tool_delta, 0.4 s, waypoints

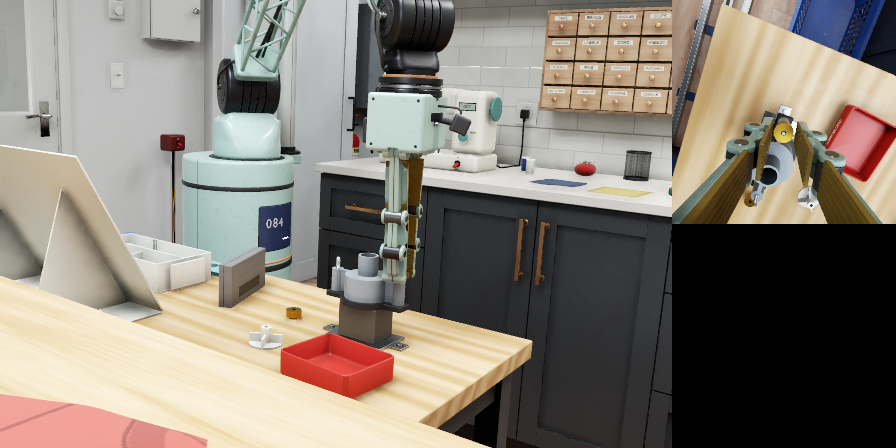R 101 247 994, 0 100 -1, -40 -1 -92, 30. Camera 1196, 1 19 98, 100 -4 0

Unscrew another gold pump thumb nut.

R501500500500500522470
